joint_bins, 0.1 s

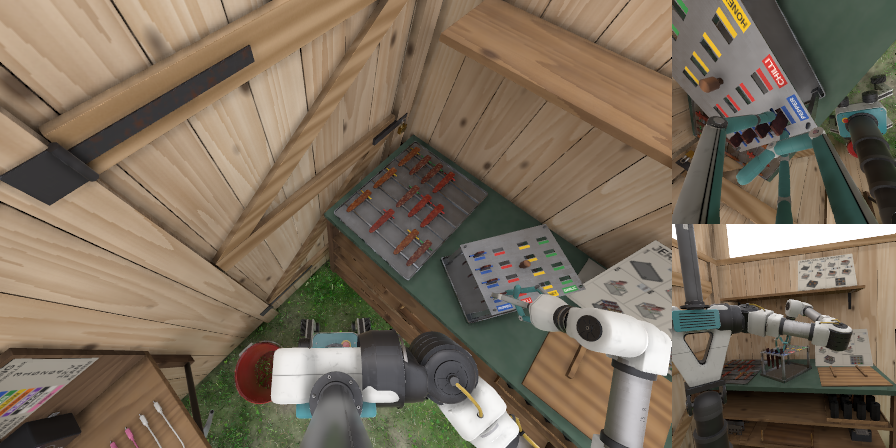R joints 110 143 -86 130 -83 91 38, 188 -488 196, 37 8 -92, -61 77 -18, 44, tips 0 -22 200, -38 -22 122, -17 10 200. Torso joints 391. Base. Camera 46 -12 1034, 42 0 -91, -1 -100 -1

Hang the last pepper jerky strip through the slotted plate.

128 128 128 128 128 128 128 59 128 128 128 128 128 128 128 128 128 128 128 128 128
